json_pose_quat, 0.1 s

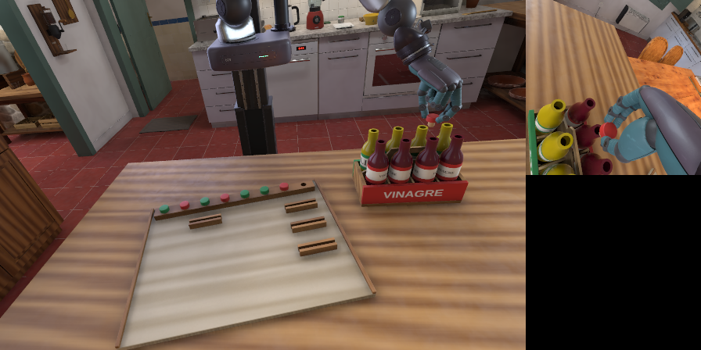R 485 501 245, 1 1 -100, 68 74 1, 18, tips 15 30 125, 24 62 126, 7 63 125, -10 43 56, -22 42 51. Base. Camera 1122 165 559, -81 -11 -58, -5 99 -12
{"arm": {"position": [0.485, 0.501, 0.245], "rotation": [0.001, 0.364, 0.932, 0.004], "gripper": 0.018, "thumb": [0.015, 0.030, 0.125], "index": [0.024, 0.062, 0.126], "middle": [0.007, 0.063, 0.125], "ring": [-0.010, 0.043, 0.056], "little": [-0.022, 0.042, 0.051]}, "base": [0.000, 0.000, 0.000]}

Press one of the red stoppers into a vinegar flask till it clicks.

{"arm": {"position": [0.493, 0.555, 0.236], "rotation": [0.002, 0.353, 0.935, 0.007], "gripper": 0.003, "thumb": [0.016, 0.048, 0.119], "index": [0.022, 0.053, 0.123], "middle": [0.006, 0.054, 0.122], "little": [-0.021, 0.042, 0.051]}}
